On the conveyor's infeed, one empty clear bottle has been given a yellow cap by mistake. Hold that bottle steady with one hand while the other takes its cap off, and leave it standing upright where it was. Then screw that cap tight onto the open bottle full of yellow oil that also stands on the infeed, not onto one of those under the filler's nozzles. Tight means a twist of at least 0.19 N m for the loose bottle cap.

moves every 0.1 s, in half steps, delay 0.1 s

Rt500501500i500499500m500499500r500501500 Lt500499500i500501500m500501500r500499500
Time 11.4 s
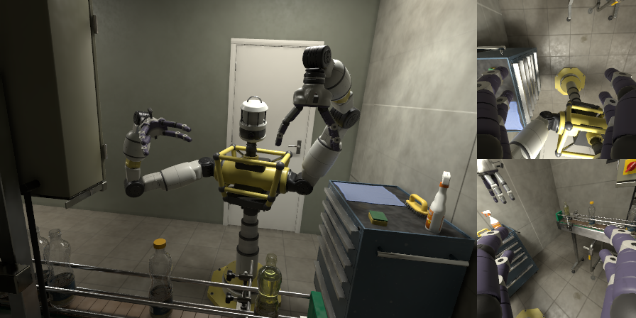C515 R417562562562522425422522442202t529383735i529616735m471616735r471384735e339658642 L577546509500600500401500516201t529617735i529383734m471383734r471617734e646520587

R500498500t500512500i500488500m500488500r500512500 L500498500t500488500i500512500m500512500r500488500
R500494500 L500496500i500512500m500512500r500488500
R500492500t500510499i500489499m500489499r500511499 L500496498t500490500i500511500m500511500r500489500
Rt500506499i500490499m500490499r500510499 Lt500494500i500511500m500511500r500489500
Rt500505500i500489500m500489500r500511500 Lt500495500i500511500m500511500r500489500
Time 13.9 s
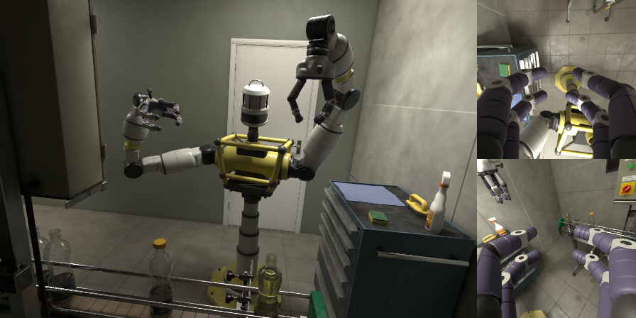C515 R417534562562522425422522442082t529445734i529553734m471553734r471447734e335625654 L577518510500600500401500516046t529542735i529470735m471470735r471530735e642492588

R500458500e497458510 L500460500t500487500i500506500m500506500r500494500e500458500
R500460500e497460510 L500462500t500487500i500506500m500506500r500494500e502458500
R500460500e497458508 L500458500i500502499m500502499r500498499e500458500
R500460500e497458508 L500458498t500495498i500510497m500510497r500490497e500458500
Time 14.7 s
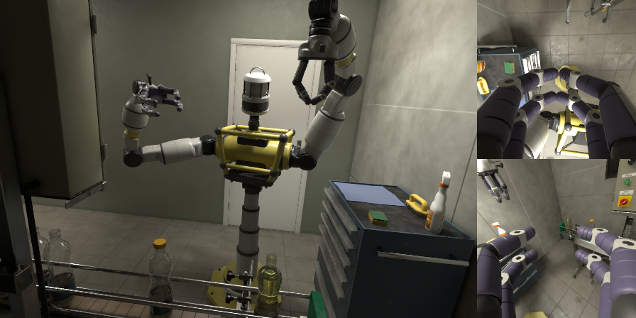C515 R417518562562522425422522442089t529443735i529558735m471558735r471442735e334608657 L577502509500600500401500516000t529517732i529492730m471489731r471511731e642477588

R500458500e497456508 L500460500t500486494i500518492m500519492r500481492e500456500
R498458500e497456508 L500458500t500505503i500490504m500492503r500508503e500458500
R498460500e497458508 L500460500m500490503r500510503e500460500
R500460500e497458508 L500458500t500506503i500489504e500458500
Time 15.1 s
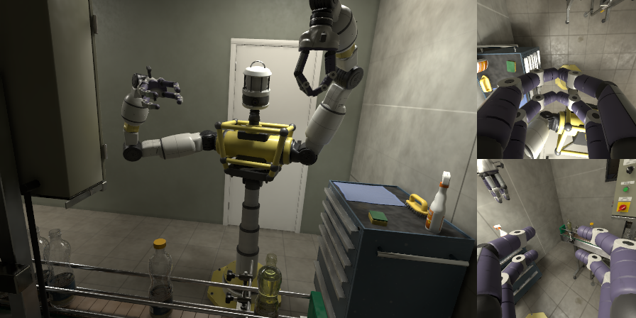C515 R417508562562522425422522442089t529443735i529558735m471558735r471442735e333597659 L577492509500600500401500516001t529515733i529489732m471488732r471512732e642466588

R500458500e497456508 L500458500e500456500
R500464500e497460512 L500464500m500499501r500501501e504456502
R500472500e495466516 L500472500e508460503
R500482500e495478514 L500482500e506472501
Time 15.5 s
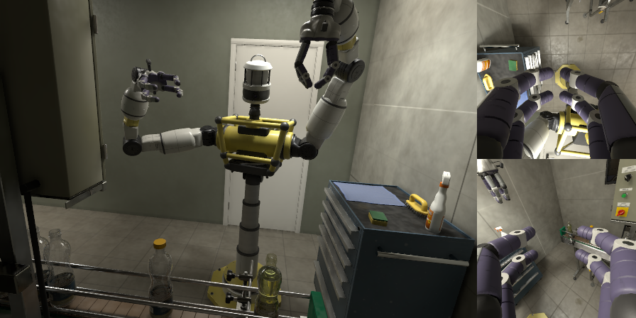C515 R417501562562523425422522442089t529443735i529558735m471558735r471442735e333590660 L577485509500600500401500516013t529519735i529481734m471480734r471520734e642460588

Re497490510 Le502488500
hold
hold
hold
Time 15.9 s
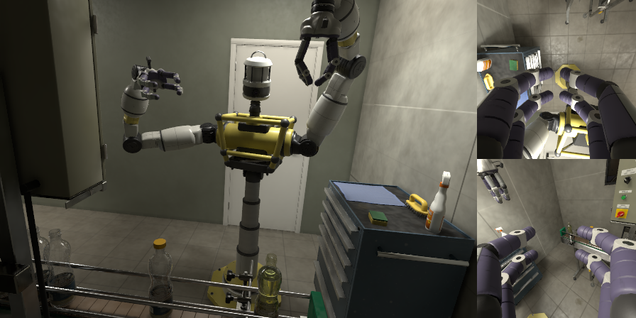C515 R417499562562522425422522442089t529443735i529558735m471558735r471442735e332587662 L577483509500600500401500516013t529519735i529481735m471481735r471519735e643456589

R500498500
R502502496 L498502498
R504516480498502500500 L484514483496504502500e514512477
R510536457498504502500 L469530465493510507500e528530449
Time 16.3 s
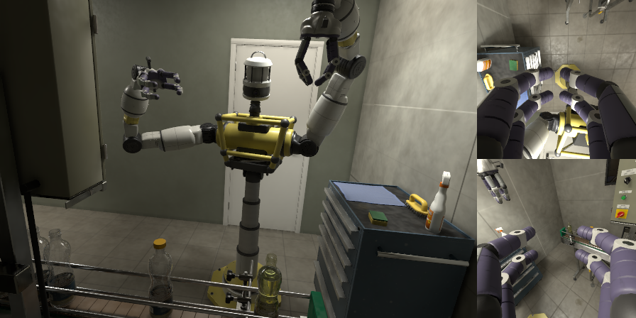C515 R417499561562522425422522442089t529443735i529558735m471558735r471442735e332587662 L577483509500600500401500516013t529519735i529481735m471481735r471519735e643456589

R518562428496508502500 L449552440489516511500e541550420
R526582407496510502500 L435568425485520515500e547568398
R527590399494510503500 L427574418483522517500e545576394
R526592401494510503500 L427572418482522520500
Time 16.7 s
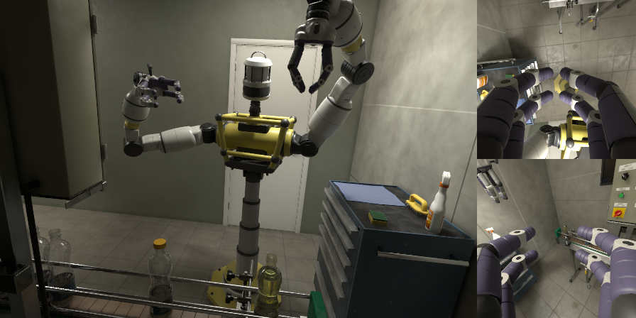C515 R421513546557522421418519446089t529443735i529558735m471558735r471442735e335597658 L565495496493599491404496528013t529519735i529481735m471481735r471519735e651469569

R526592405494512503500 L427570418482524520500
R526592407494512503500 L429570418480524520500
R526594405492512503500 L428572416480522520500e524544458
R526598403492512503500 L428574414480522522500e524546458
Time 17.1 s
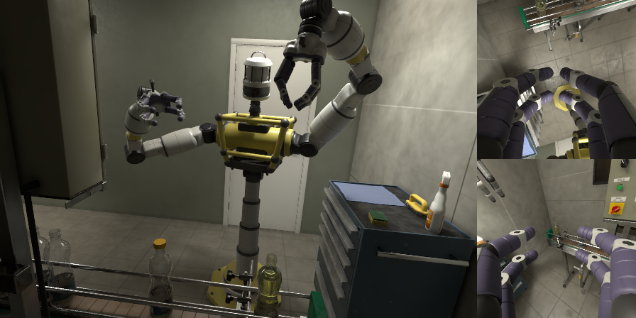C515 R426531526551520417414515451089t529443735i529558735m471558735r471442735e340608654 L550509479480596481411490544013t529519735i529481735m471481735r471519735e653478558

R526598403494512503500 L428574414480522522500e522548456
R526594405494512503500 L430572414478522522500e520550454
R526594405494512503500 L430574416478524520500e518556452
R524596406494514503500 L432574416478524520500e514558451
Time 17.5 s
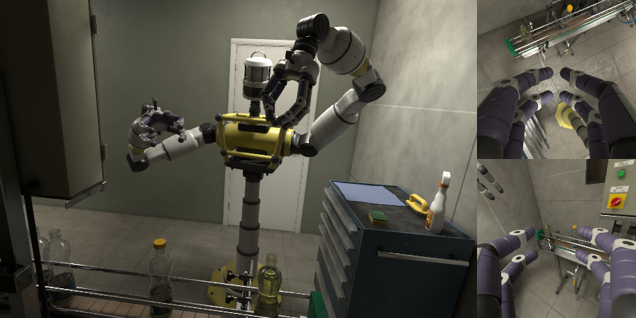C515 R431551505545518412411511457089t529443735i529558735m471558735r471442735e348621647 L534524461466590474420487559013t529519735i529481735m471481735r471519735e654487548

R526598403494514503500 L428576414480524522500e509564447
R526596403494512503500 L428574414480522522500
R528594405494512503500 L428574414478522520500
R526594403492514503500 L428576414478522520500
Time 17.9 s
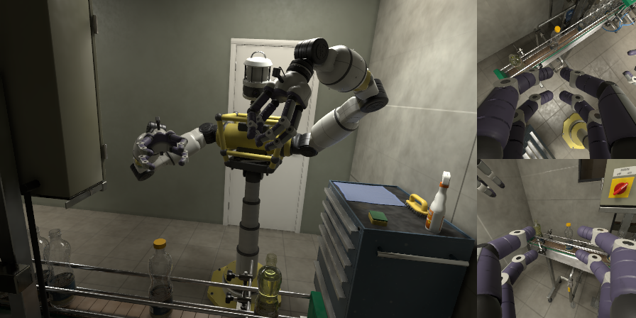C515 R436570485538516409407508463090t529443735i529558735m471558735r471442735e358633640 L519539444451582470433487573013t529519735i529481735m471481735r471519735e651500536

R528594401492514503500 L426578412478522522500e489576447
R525590399494514503500 L428576414478520522500
R527590399494512503500 L427574418478520520500
R527588397494512505500 L425576418478520520500
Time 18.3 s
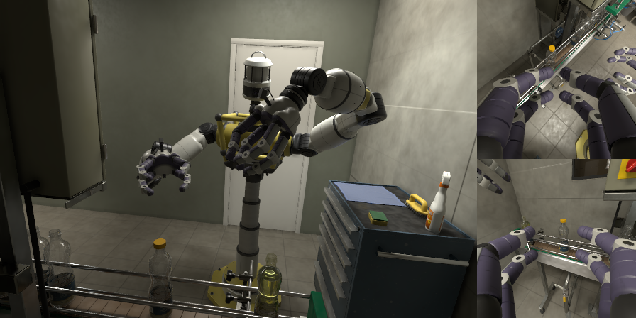C515 R441589465530513405405505471090t529443735i529558735m471558735r471442735e373644631 L503553426437571469447490584013t529519735i529481735m471481735r471519735e645516525

R527588395494514505500 L420580417478522520500
R529584391494514503500 L417582417478522520500
R527578389494512503500 L417578421482516520500e432604458
R527568389494510503500 L414576429483512516500e417592467
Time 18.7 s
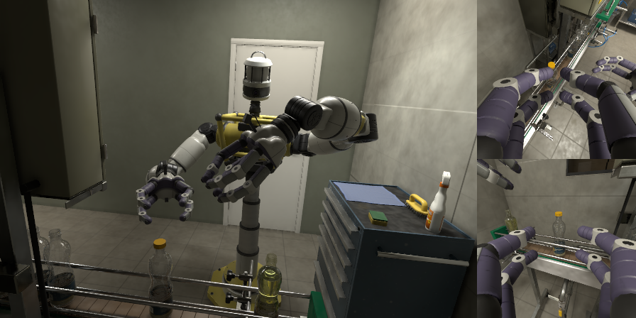C515 R446606442523510403403501477090t529443735i529558735m471558735r471442735e390650621 L486568410424559473463496593013t529519735i529481735m471481735r471519735e631538514

R523552400 L419566441489506511500e412570480
R520538412 L428558454e413552487
R512520435500504500500 L445538469
R510508453 L458526482
